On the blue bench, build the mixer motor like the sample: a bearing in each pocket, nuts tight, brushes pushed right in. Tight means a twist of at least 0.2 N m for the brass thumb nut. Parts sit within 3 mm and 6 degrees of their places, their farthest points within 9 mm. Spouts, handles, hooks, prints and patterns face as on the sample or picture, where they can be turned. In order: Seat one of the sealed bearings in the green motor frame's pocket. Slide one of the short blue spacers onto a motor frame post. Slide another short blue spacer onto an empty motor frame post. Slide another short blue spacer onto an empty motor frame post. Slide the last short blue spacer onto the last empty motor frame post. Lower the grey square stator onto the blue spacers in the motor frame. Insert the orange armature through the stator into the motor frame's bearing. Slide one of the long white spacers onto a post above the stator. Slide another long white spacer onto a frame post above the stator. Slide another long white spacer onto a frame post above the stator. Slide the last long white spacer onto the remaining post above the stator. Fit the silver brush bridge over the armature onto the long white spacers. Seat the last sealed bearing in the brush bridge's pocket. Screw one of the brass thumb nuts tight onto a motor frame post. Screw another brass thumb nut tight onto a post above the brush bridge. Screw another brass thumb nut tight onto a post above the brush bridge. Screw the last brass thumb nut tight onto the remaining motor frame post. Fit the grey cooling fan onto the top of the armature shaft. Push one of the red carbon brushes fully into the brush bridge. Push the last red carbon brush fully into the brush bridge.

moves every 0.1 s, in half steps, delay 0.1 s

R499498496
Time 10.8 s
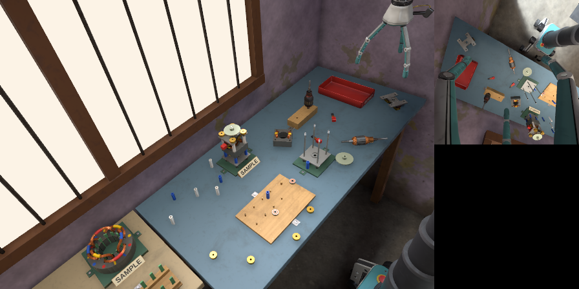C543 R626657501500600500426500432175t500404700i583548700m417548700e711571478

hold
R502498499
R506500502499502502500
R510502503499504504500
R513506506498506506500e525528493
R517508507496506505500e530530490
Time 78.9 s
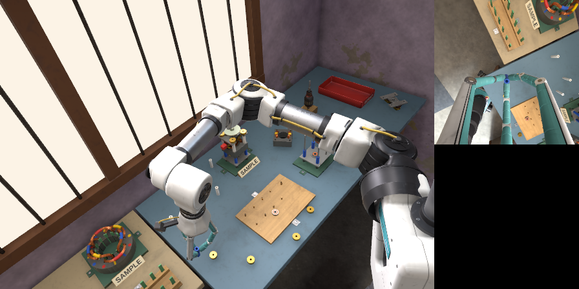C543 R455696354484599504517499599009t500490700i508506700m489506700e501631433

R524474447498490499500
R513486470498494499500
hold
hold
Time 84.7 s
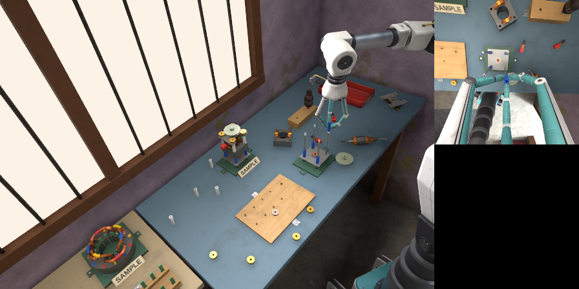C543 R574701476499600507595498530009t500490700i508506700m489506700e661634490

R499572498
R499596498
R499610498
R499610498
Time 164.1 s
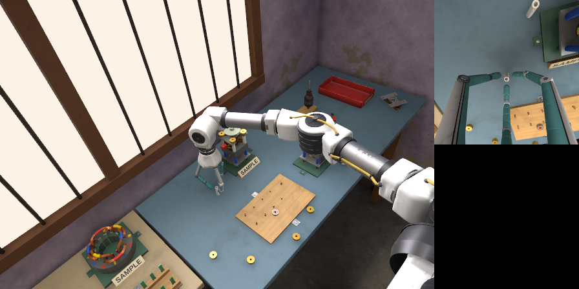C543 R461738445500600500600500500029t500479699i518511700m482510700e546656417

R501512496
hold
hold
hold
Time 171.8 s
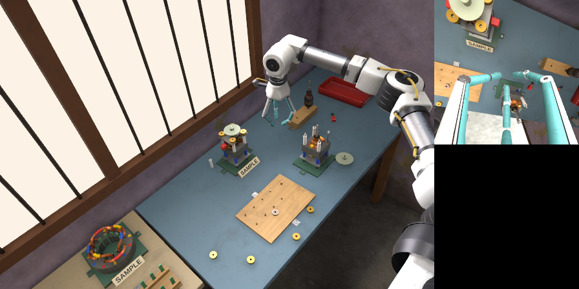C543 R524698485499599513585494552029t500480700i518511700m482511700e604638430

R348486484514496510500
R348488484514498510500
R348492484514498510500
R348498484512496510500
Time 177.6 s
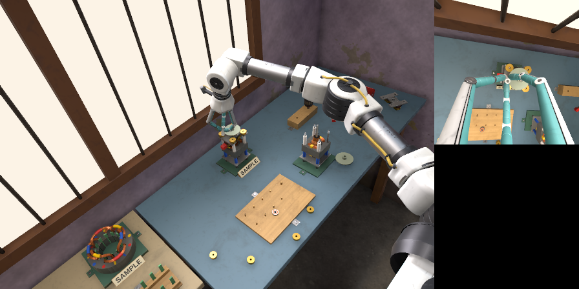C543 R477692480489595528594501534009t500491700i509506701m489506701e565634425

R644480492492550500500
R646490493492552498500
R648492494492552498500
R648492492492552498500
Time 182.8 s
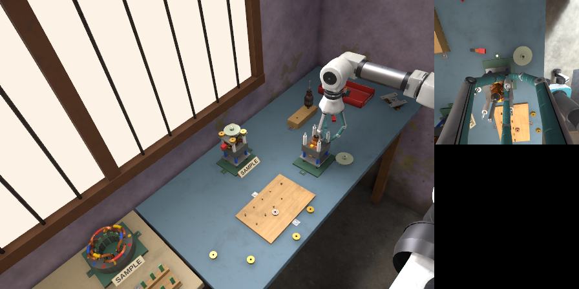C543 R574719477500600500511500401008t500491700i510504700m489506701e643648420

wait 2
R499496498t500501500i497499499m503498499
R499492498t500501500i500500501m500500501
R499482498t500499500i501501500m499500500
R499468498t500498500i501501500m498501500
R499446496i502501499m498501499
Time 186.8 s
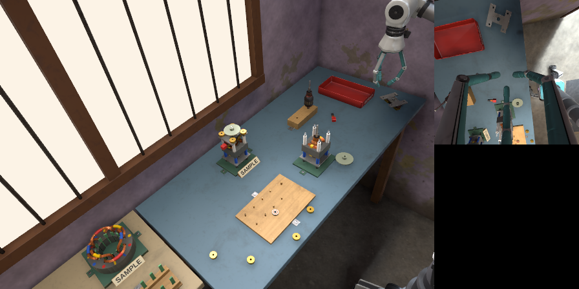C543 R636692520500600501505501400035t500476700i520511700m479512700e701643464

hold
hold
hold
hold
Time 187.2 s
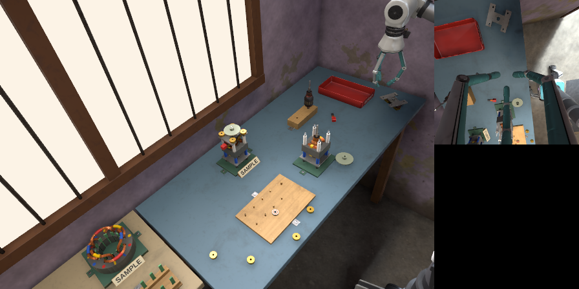C543 R636692521500600500505500400035t500476700i520511700m479512700e701644464

hold
R501498498m501500500
R508508507500498500500t500495500i505503500m496502500
R518520518t500489500i510506500m491505500
R533540535500496500500
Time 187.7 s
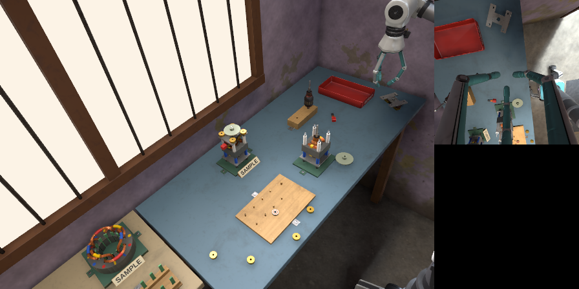C543 R636692521500600500506500400036t500475700i521512700m479512700e701644464

R545556551500492500500
R559576568500490500500
R569588579502488501500
R575594585502488501500
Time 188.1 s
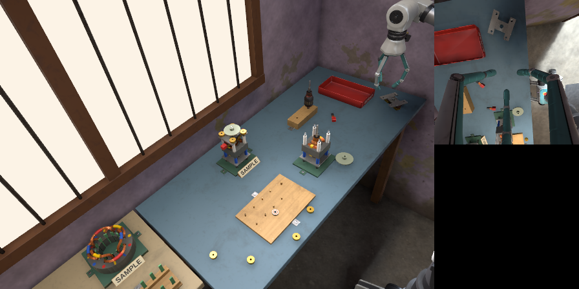C543 R643702530500600500510500400056t500466700i530517700m470517700e702646463

R576596587502488501500
R575594587502488499500
R573594586502488499500
R567584576502488499500
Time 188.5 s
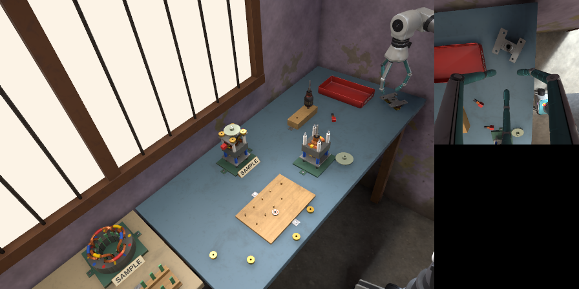C543 R656719545499600499517499401056t500466700i530517700m470517700e698649465

R558572565502490499500
R543552546
R529534529502496499500
R515516513
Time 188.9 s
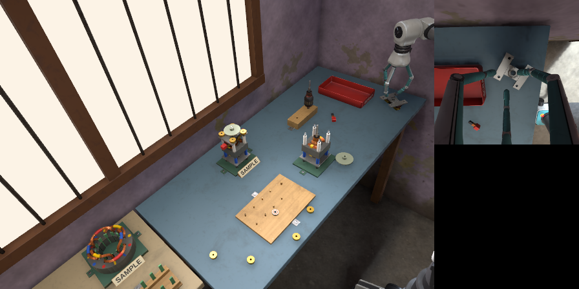C543 R667733558500600499523499403056t500466700i530517700m470517700e689653470

hold
hold
R499496496
hold
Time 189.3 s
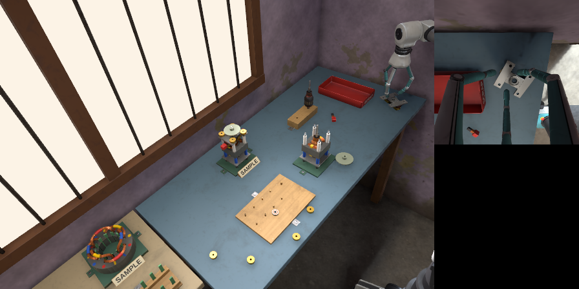C543 R669735560500600500524500403056t500466700i530517700m470517700e686654471

hold
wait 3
R499508496
R497520495
R497530495
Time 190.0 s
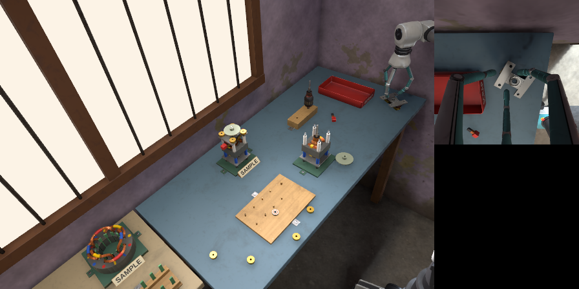C543 R669736561500600500524500403056t500466700i530517700m470517700e686654471

R497528495501500502500
R499518496
hold
hold
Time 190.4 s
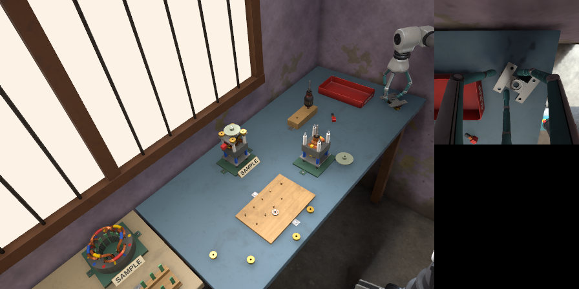C543 R669741561499600500524500403056t500466700i530517700m470517700e685657472

hold
Rt500504500i497498500m503498500
R500498494t500509500i492496500m508495500
Rt500513500i489494500m511494500
Rt500513500i489494500m511494500
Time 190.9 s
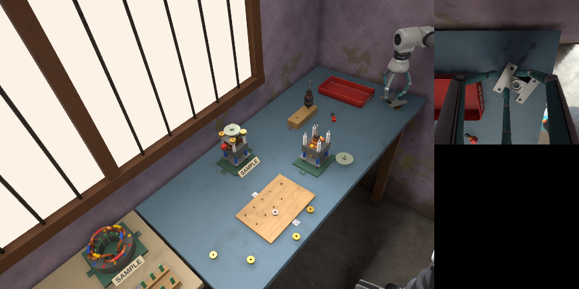C543 R669742561499600500524501403044t500472700i525515700m476514700e685657471

Rt500502499i498499499m503499499
Rt500506497i490494496m511494496
Rt500513494i480489492m521489491
R499492496t500519493i474486490m526486489
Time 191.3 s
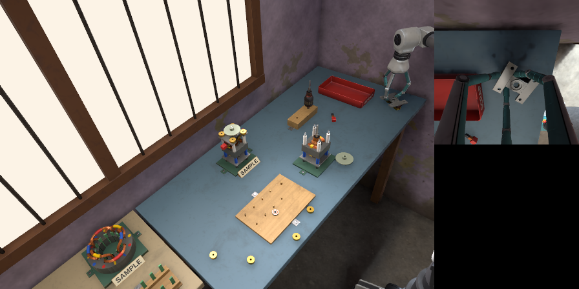C543 R669742561499600500524500403034t500478699i522512699m479511700e685657471

R498478493t500517494
R496462493500498500500i474487490
R480442477500488500500
R457430460500476500500t500515496
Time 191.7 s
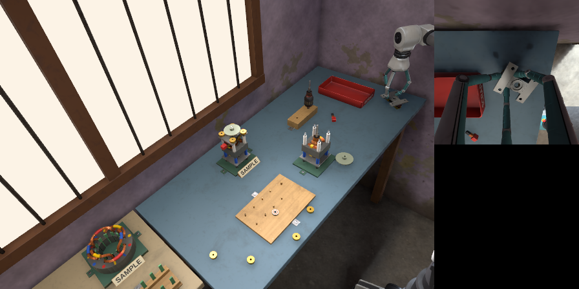C543 R669739560499600500524500403032t500480697i521512699m480512699e686656471

R429430437500462500500
R407436420500450500500e536474484
R391442409500442500500
R387444404500438500500
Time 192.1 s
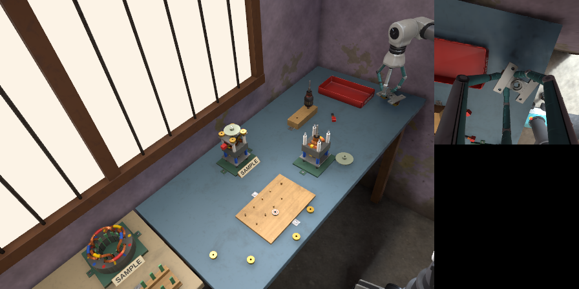C543 R656728550499600501547501412032t500480698i521512699m480511699e694651468

R387444402498438499500i473488490m525487490
R387444404498438499500
R388444406498438499500
R388444406498438501500
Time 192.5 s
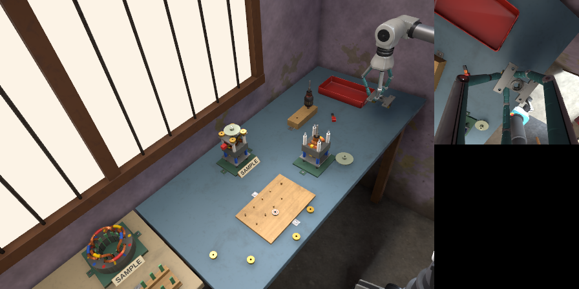C543 R636718534500600501576501435032t500480698i521512699m480511699e697648466

R388444405498438501500
R388444405498440501500e461482520
R387444404498440499500t500514496m526488490e454482520
R386444406500440500500
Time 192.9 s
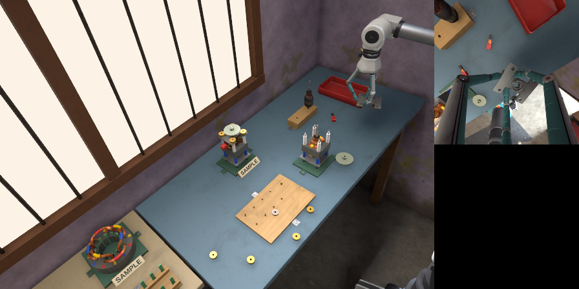C543 R616709518499600500595501467032t500480698i521512699m480511699e692647469

R386444406500438500500
R388444406498438499500
R388446405498438499500
R388444406498438499500
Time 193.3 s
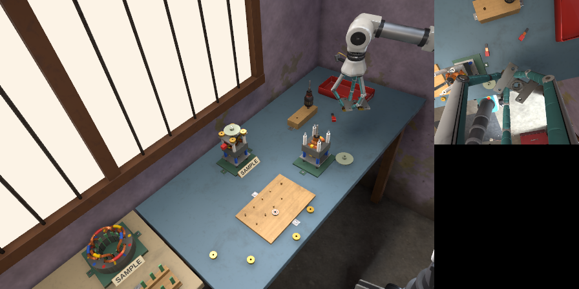C543 R596700502500600500600500504032t500480698i521512699m480511699e681643473

R388446405500438500500e411474518
R388446406499440502500e406472514
R388454405499440502500i473488490m527489490e399472510
R390468407500440500500e400484506
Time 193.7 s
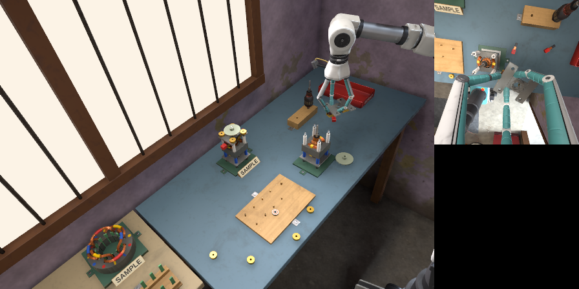C543 R577691486500600500591500541032t500480698i521512699m480511699e665639477

R403498417500446500500e412496503
R424528434500458500500e433506501
R452542459499474502500i472489489e462516501
R476538476499486502500
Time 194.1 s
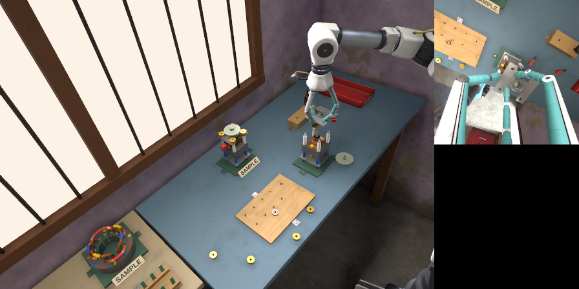C543 R560692473500600500575500566032t500480698i521512699m480512699e648636477

R491524489
hold
hold
R501496498500500500500
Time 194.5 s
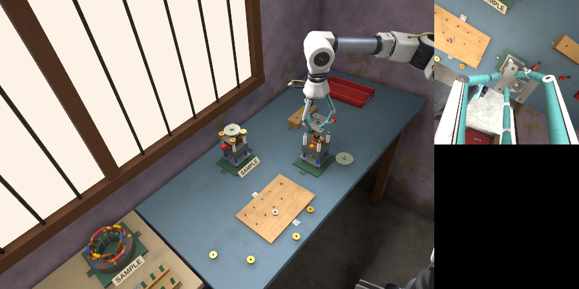C543 R558696471500600499572501569032t500480698i521512699m480512699e646639478

hold
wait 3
Rt500513497i472490490m527489490
hold
hold
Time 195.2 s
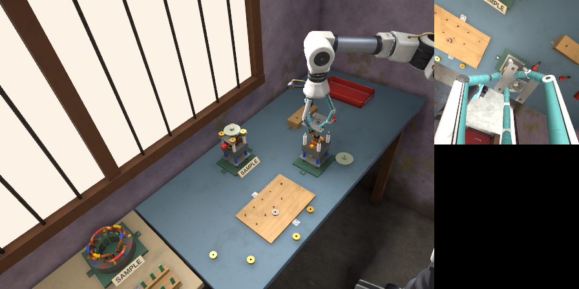C543 R558696471500600499572501569032t500481698i521512699m480512699e646639478

R497504495504498495500
R496514493507498492500
R496526493507498492500
R498536493
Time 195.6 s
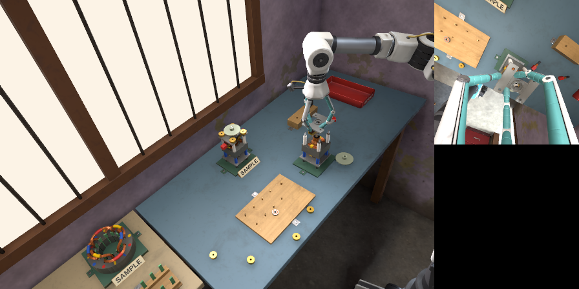C543 R558697471502600501571498570032t500481698i521513699m480512699e644639478

R501540496m528490489
R501540498
R501530498
R501520498
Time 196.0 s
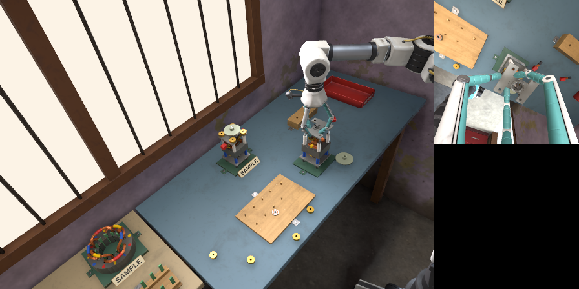C543 R558704471504600502571496570032t500481698i521513699m480512699e643641478

R501516496
R499516496
R499518496
R499516498
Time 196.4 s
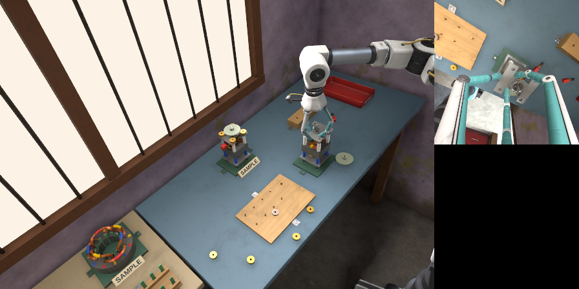C543 R558708471504600502571496570032t500481698i521513699m480512699e643643478

R501510498
R501504498
hold
Rt500511497
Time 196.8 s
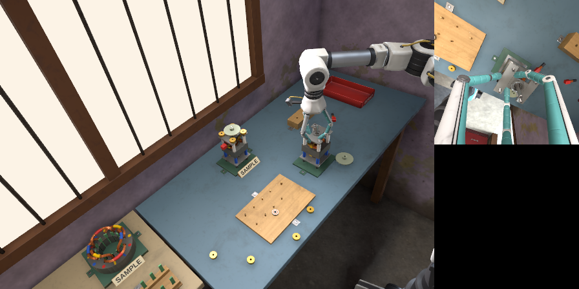C543 R558711471504600502571496570032t500481698i521513699m480512699e643644478

hold
Rt500508498i478492493m522492493
Rt500503499i493497498m508497498
R499494496t500499500i501500500m499500500
Rt500499500i501501500m499501500
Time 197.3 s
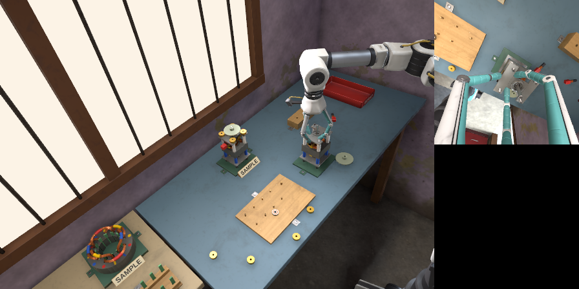C543 R558711471504600502571496570034t500480698i521513699m479513699e643644478

R499492496t500498500i501501500m499501500
R501482496t500498500i501501500m499501500
R499466496t500493500i504502500m495502500
R489450482500494500500t500492501i505502500m495503500
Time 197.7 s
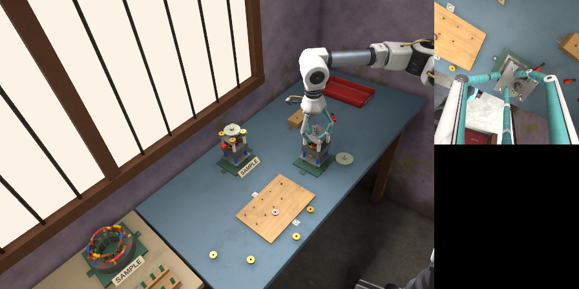C543 R558709471504600502571496570039t500477698i523515699m477514699e643644478

R475446465500484500500i503501500m497501500
R452474436500472500500t500497501
R434514412500462500500t500498500
R424550398498456499500
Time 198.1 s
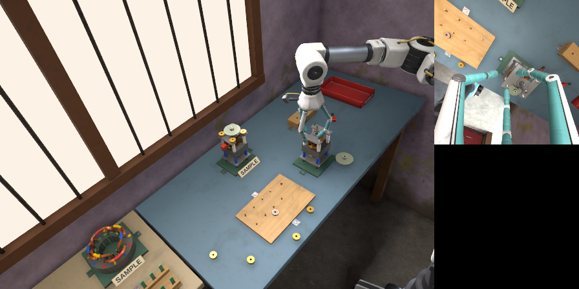C543 R553703464503600503563496577050t500470699i527516699m473516700e639641477

R422568396498454501500t500499500e415530483
R424574396498454501500e416532479
R426576397497456503500e418534476
R426576397497456503500
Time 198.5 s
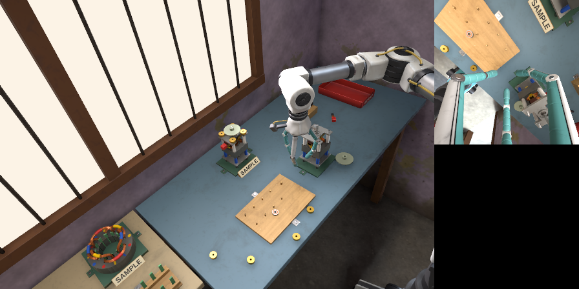C543 R539715447503600502540497592050t500468699i527516699m473516700e623645474

R424576398497456503500
R426574399498456501500
R427572401499456502500
R434564412499460504500
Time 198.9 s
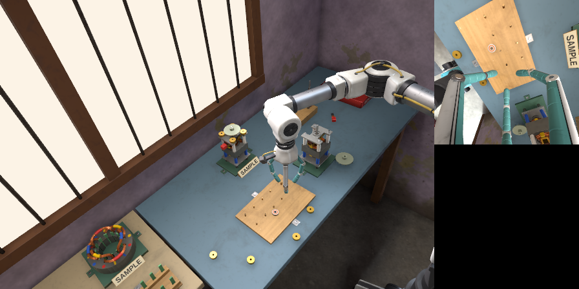C543 R525728429502600501514499599050t500468699i527516699m473516700e606651468

R445554423499466504500
R460540444499476502500
R474528461499484502500
R485514479
